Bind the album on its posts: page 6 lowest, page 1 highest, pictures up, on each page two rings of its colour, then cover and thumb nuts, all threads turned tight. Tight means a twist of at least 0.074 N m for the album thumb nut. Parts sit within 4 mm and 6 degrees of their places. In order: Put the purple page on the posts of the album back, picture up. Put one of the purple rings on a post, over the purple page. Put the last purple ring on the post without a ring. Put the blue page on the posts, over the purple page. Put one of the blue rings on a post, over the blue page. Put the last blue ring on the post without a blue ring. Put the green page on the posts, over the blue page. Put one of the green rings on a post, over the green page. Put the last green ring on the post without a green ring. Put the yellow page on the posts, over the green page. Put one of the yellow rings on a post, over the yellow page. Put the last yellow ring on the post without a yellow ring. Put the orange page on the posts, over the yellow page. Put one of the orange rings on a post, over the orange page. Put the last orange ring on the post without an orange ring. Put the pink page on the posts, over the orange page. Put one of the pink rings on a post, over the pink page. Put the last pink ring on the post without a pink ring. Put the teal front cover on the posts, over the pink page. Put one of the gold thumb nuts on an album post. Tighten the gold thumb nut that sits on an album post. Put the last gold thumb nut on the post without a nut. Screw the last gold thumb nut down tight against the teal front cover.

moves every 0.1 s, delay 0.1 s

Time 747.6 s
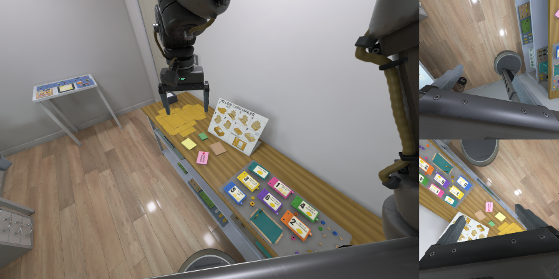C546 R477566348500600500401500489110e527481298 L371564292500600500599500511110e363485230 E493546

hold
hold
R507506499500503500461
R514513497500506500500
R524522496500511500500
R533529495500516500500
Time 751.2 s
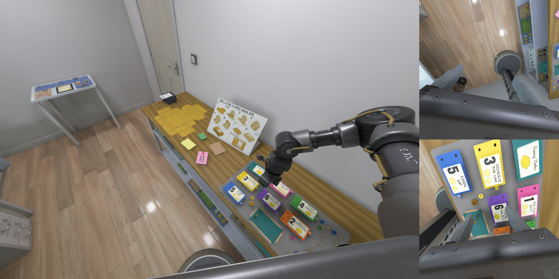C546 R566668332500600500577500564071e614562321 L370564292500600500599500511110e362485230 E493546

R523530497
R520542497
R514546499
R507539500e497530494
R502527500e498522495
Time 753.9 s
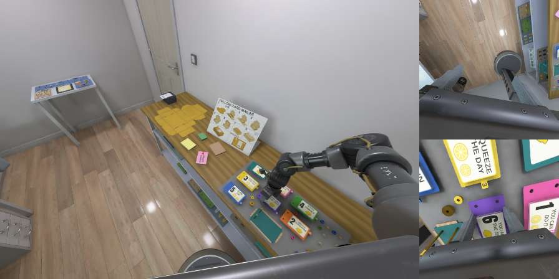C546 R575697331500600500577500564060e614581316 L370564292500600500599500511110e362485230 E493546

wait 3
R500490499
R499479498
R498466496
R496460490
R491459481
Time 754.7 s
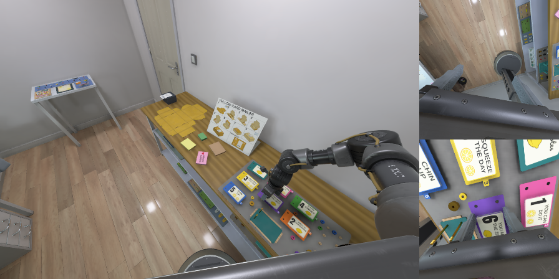C546 R574687330500600500577500564060e618574315 L370564292500600500599500511110e362485230 E493546

R487465471
R483479462
R479492456e490504507
R479504456
R482510462
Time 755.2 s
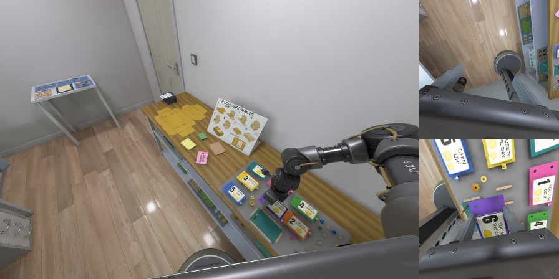C546 R566675312500600500577500564060e617572317 L370564292500600500599500511110e362485230 E493546

R488515474
R494516486
R498511494
hold
R500500500
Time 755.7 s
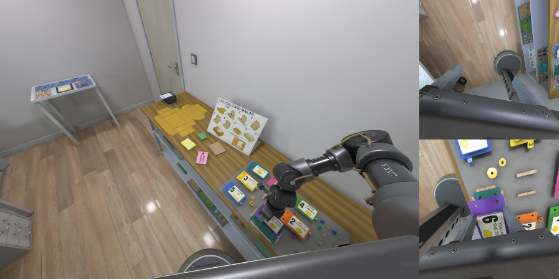C546 R561681302500600500577500564060e613579317 L370564292500600500599500511110e362485230 E493546

hold
hold
R500501500
R501503500
R501504500
R500504500
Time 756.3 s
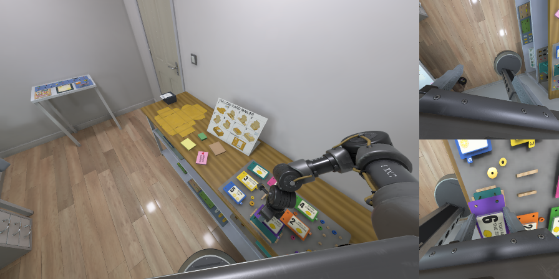C546 R562682303500600500577500564060e614580317 L370564292500600500599500511110e362485230 E493546

R500504500
R500504500
R500504500
R500505500
R500505500
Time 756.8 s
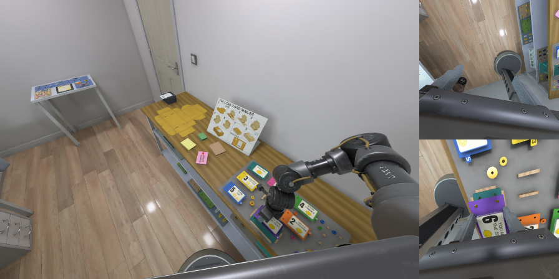C546 R562685303500600500577500564060e613582316 L370564292500600500599500511110e362485230 E493546

R500506499
R500506499
R500506500
R500505501
R500505500
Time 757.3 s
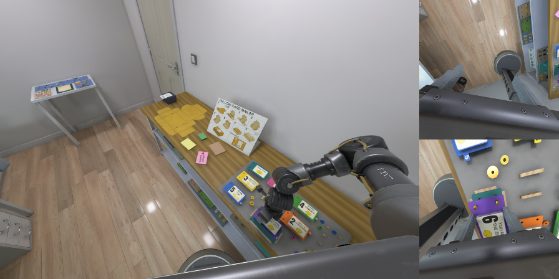C546 R562687303500600500577500564060e613584315 L370564292500600500599500511110e362485230 E493546

R500505500
R500506500
R500506500
R500506500
R500505500
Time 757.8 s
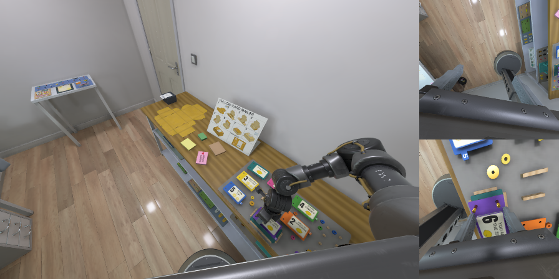C546 R561691303500600500577500564060e613586315 L370564292500600500599500511110e362485230 E493546

R500505500
R500505500
R500506500
R500506500
R500506500
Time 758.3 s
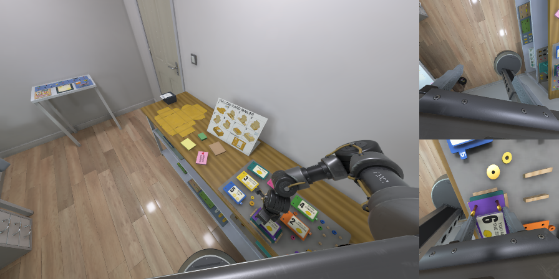C546 R561694303500600500577500564060e612588314 L370564292500600500599500511110e362485230 E493546

R500505500
R500505500
R500506500
R500506500
R500505500
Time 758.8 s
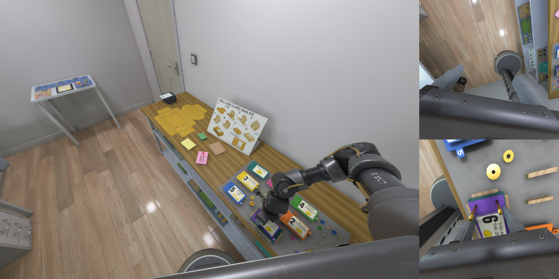C546 R561697303500600500577500564060e612589314 L370564292500600500599500511110e362485230 E493546

R500505500
R500506500
R500505500500500500510e497501501
R500503499500500500508
R500502500
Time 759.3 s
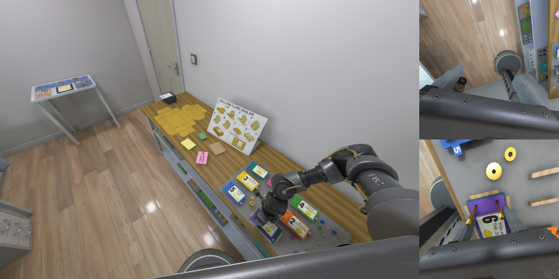C546 R561699303500600500577500564070e611591314 L370564292500600500599500511110e362485230 E493546

hold
hold
hold
R500488499
R500474500
R500460501
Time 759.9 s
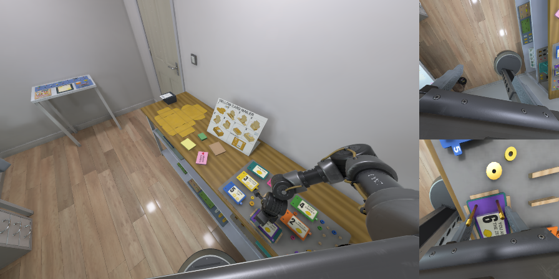C546 R561696302500600500577500564068e612588314 L370564292500600500599500511110e362485230 E493546

R501454499
R506457494e508471506
R512467487500500500460
R522482476500500499460
R531494467500500500460
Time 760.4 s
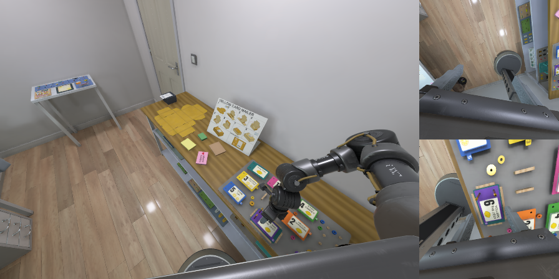C546 R565676299499600501577500564068e619576313 L371564292500600500599500511110e363485230 E493546

R537504460e544506452
R538510459500500500473e547508442
R537514459
R535517462
R532523466
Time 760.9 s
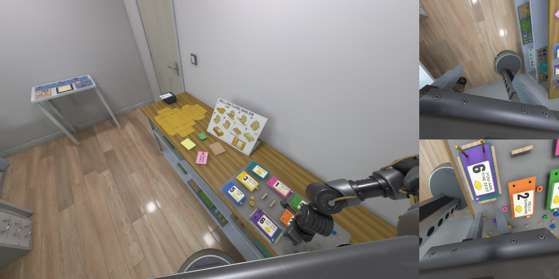C546 R583680279500600500577500564026e640578286 L370564292500600500599500511110e362485230 E493546

R528527471
R519527481
R510523491
R503513497
hold
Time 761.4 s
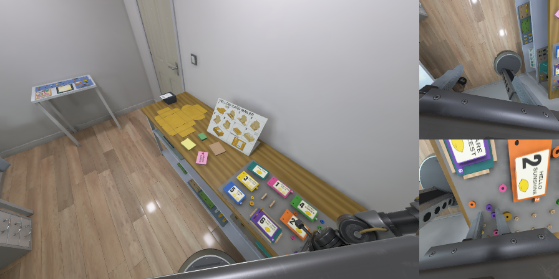C546 R594693268500600500577500564026e644581275 L370564292500600500599500511110e362485230 E493546

R499500500
hold
R500501500
R500505500
R499511501
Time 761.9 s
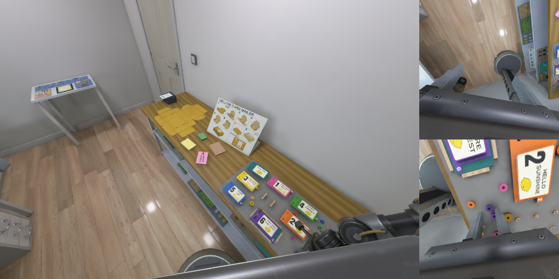C546 R594694268500600500577500564026e644581275 L370564292500600500599500511110e362485230 E493546

R499515501
R499515500
R499512499
R500509500e496505506
hold
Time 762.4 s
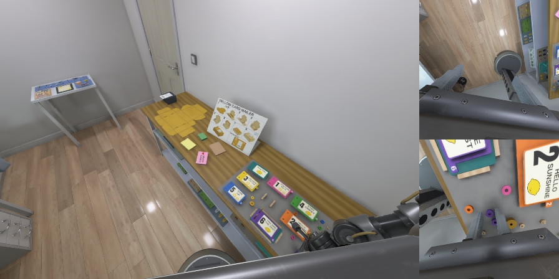C546 R593701268500600500577500564026e641586277 L370564292500600500599500511110e362485230 E493546

hold
R500500500
R500500500500500500485
hold
hold
hold
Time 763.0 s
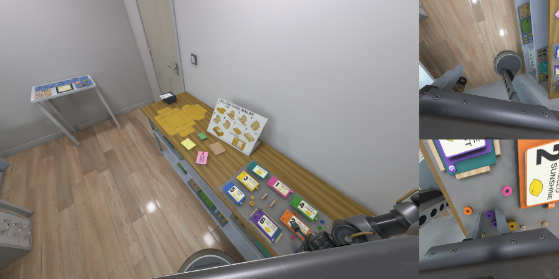C546 R593701268500600500577500564016e641586278 L370564292500600500599500511110e362485230 E493546

hold
hold
R500500500500500500494
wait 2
R499491502
R496481505
R488475515
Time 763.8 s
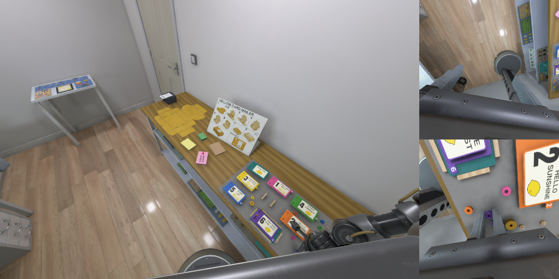C546 R592697269500600500577500564016e642584278 L370564292500600500599500511110e362485230 E493546

R480473526
R474475535
R472479539
R470482541
R470484540e468497548
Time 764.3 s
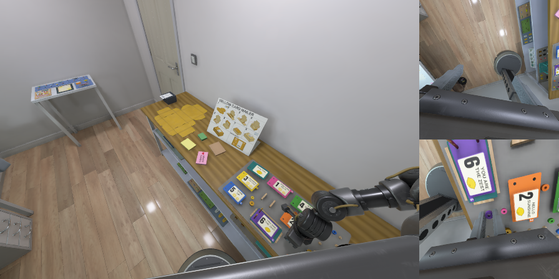C546 R580685286500600500577500564016e635582293 L370564292500600500599500511110e362485230 E493546

R470485541
R470486541
R471490538
R473495535
R481503525
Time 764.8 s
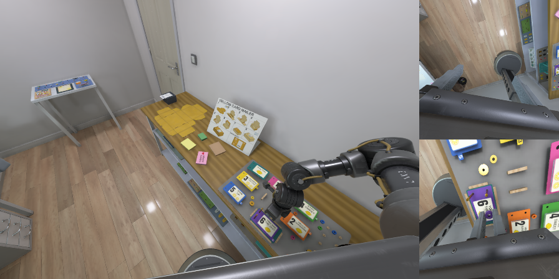C546 R565679307500600500577500564016e619579313 L371564292500600500599500511110e363485230 E493546

R489509515
R496508506
hold
hold
hold
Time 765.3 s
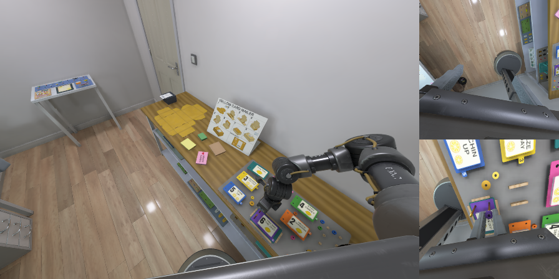C546 R562682311500600500577500564016e615581315 L370564292500600500599500511110e362485230 E493546

hold
R500502500
R500503500
R500504499
R500504500
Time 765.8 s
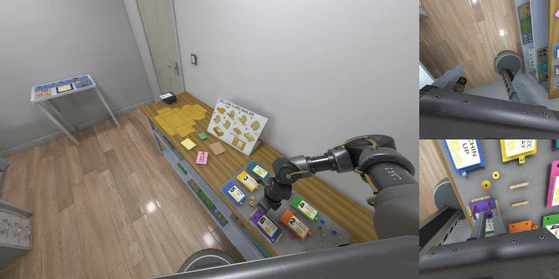C546 R562683311500600500577500564016e615582315 L370564292500600500599500511110e362485230 E493546

R500504500
R500503500
R500504500
R500505500
R500506499
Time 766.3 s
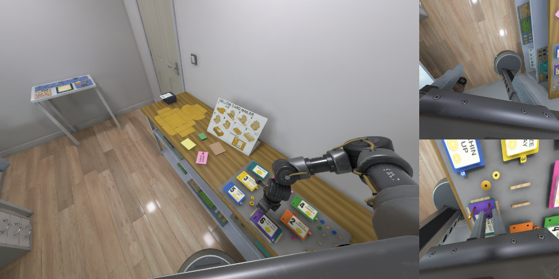C546 R562685311500600500577500564016e615583314 L370564292500600500599500511110e362485230 E493546

R500506499
R500505500
R500506500
R500508500
R500500500
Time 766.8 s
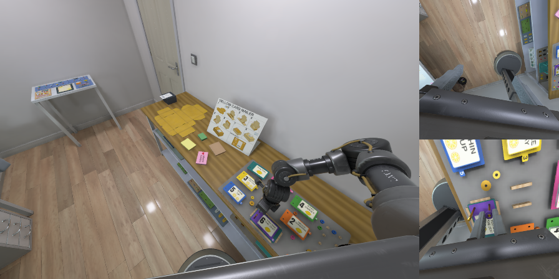C546 R562687311500600501577499564016e615584315 L371564292500600500599500511110e363485230 E493546

hold
hold
hold
hold
hold
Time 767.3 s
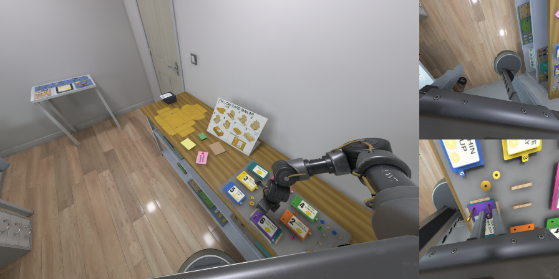C546 R562686311500600500577500564016e615584314 L370564292500600500599500511110e362485230 E493546

R500500500
R499503501
R499505500
R499507500
R499509500
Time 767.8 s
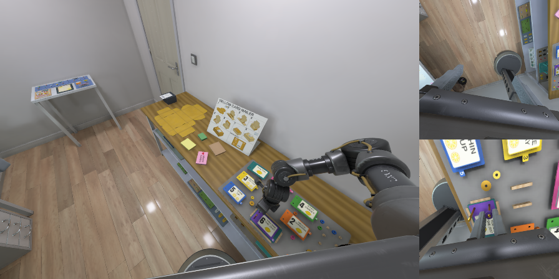C546 R562688311500600500577500564016e614585314 L370564292500600500599500511110e362485230 E493546

R499507500
R499506500
R499505499
R499505499
R499505500
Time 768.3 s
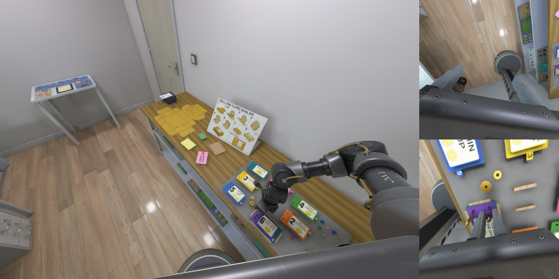C546 R561691311500600500577500564016e613587314 L370564292500600500599500511110e362485230 E493546

R500505500
R499505500
R499506499
R499506500
R499506500
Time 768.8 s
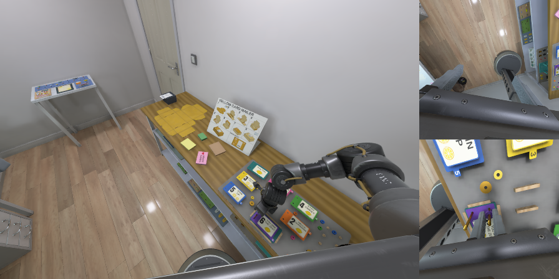C546 R561694311500600500577500564016e613589313 L370564292500600500599500511110e362485230 E493546

R499505500
R499505499
R499506499
R499506500
R499505500
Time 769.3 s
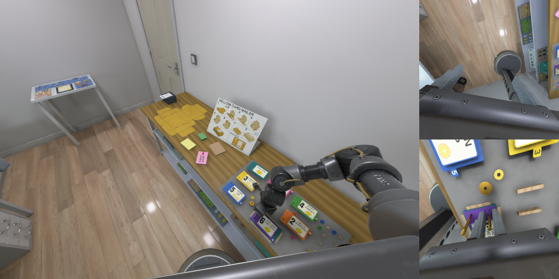C546 R561697311500600500577500564016e612591312 L370564292500600500599500511110e362485230 E493546

R499505500
R499506500
R499505500500500500510
R499503499500500500507
R499502499
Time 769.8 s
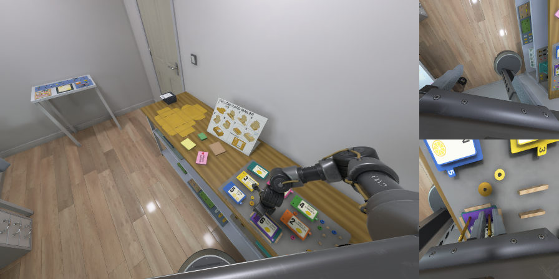C546 R561699311500600500577500564023e611592312 L370564292500600500599500511110e362485230 E493546

hold
hold
hold
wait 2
R500487500
R500474500
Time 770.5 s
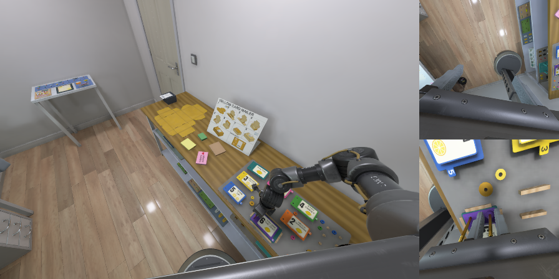C546 R561699310500600500577500564023e612591312 L370564292500600500599500511110e362485230 E493546

R500461501
R501455499500499500500e508471508
R505457495500497500500
R511466488499495500503
R520480476499491500500
